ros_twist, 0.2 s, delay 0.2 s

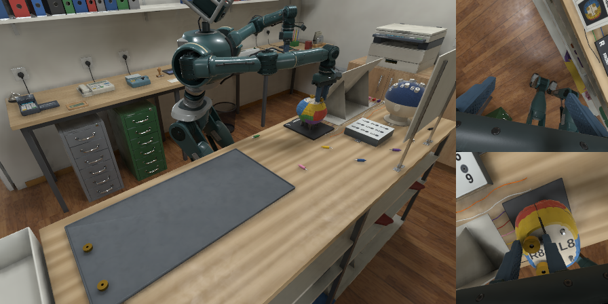R 588 22 162, 0 0 -100, -67 -74 0, 33. L 368 331 284, 0 0 -100, 19 -98 0, 110. Base. Camera 536 -1217 642, -27 79 -56, 95 31 -2

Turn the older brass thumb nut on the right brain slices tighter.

right_twist: {linear: {x: 0.000, y: -0.001, z: 0.036}, angular: {x: 0.00, y: 0.00, z: 1.22}}
right_gripper: {position: 0.033}
left_twist: {linear: {x: 0.000, y: 0.000, z: 0.000}, angular: {x: 0.00, y: 0.00, z: 0.00}}
left_gripper: {position: 0.110}
cmd_vel: {linear: {x: 0.000, y: 0.000}, angular: {z: 0.00}}
